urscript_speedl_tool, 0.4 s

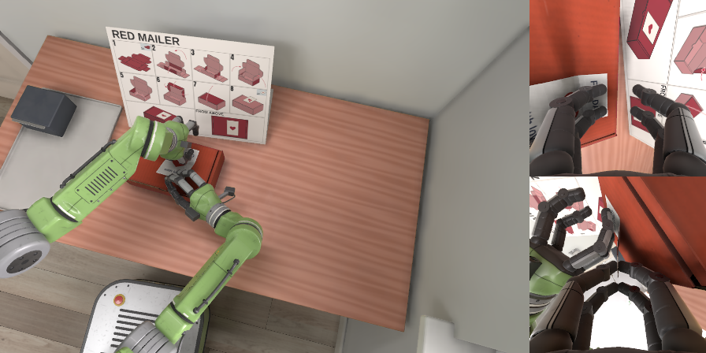R -225 864 258, -74 23 64, -14 87 -48, 0, tips 18 -6 146, 18 6 146, -18 6 147, -18 -6 147. L -209 887 372, 11 92 37, 26 -38 89, 36, tips 19 28 146, 18 -24 146, -18 -24 146, -18 28 147. Base. Camera 981, 1 96 29, 100 -1 0

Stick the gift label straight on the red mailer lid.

speedl(in_tool([0.000, 0.000, 0.000, 0.00, 0.00, 0.00]), a=5) # right
rq_move(243) # right
set_thumb([0.000, -0.016, -0.001]) # right
set_index([0.000, 0.016, 0.001]) # right
set_middle([0.000, 0.016, -0.001]) # right
set_ring([0.000, -0.018, -0.001]) # right
speedl(in_tool([0.000, 0.000, 0.000, 0.00, 0.00, 0.00]), a=5) # left
rq_move(146) # left
set_thumb([0.000, 0.000, 0.000]) # left
set_index([0.000, -0.008, 0.001]) # left
set_middle([0.000, -0.009, 0.001]) # left
set_ring([0.000, 0.000, 0.000]) # left
set_base([0.000, 0.000, 0.000])
